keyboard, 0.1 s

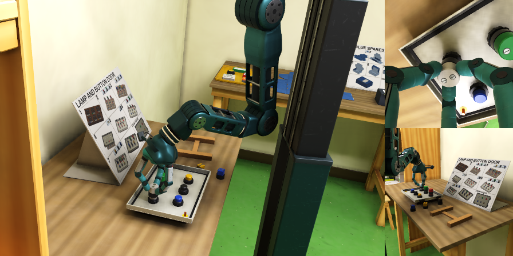R -54 618 925, -12 99 -4, 96 12 27, 20, tips 0 -18 151, 16 9 152, -16 9 151. Base. Camera 696, 4 42 91, 100 -9 0

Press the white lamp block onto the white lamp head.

> f3 x15
